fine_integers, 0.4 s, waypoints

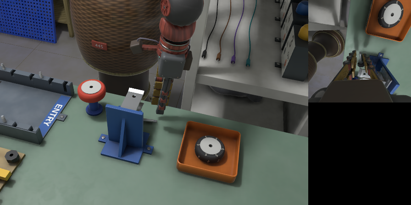R 470 325 72, 4 -9 -99, 94 35 1, 22. Camera 1018 484 646, -67 -22 -71, -34 94 4
46954,32453,7196,17440,25046,-780,2185

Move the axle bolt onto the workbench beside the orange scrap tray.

47617,31344,2665,16975,25356,-791,2186
